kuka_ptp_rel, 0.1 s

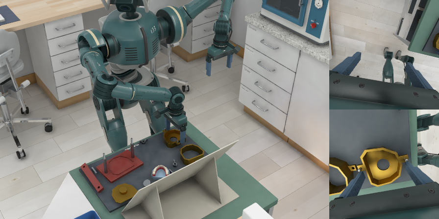R joints 92 19 -109 94 -89 72 -15, 444 -44 44, 0 -1 -100, -100 0 0, 100. L joints -27 131 35 121 122 -73 47, 370 254 237, 0 0 -100, 0 -100 0, 110. Torso joints 416. Base. Camera 1635 -905 1297, -66 45 -61, 57 82 -1

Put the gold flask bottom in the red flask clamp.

R: PTP_REL {A1 -0.22, A2 0.04, A3 -0.12, A4 -0.01, A5 -0.23, A6 -0.18, A7 0.02}
